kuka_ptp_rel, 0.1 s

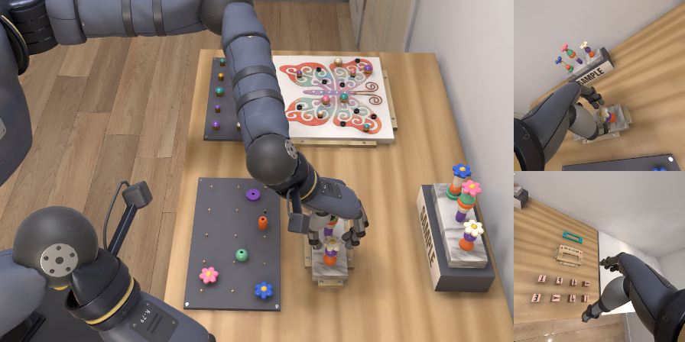R joints 95 45 -75 103 -113 87 -124, 587 -186 243, 0 0 -100, 100 0 0, 96, tips 15 -12 123, 21 106 124, 4 106 125, -13 107 122, -28 104 102. L joints 92 31 -103 87 55 -80 97, 648 181 69, 1 -1 -100, -83 -56 0, 36, tips 15 -21 124, 24 -72 126, 7 -72 126, -10 -41 64, -22 -40 56. Torso joints 626. Camera 782 -426 890, -28 62 -73, 91 41 0

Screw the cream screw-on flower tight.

R: PTP_REL {A1 -0.11, A2 0.06, A3 0.16, A4 0.08, A5 -0.04, A6 0.06, A7 -0.03}
L: PTP_REL {A1 -0.08, A2 -3.47, A3 -0.25, A4 -4.91, A5 2.78, A6 -4.91, A7 7.21}
L: GRIP(32.9)
L: SET_thumb({thumb_x 0.4, thumb_y -2.9, thumb_z 0.0})
L: SET_index({index_x -0.1, index_y 2.7, index_z 0.0})
L: SET_middle({middle_x -0.2, middle_y 3.5, middle_z 0.0})
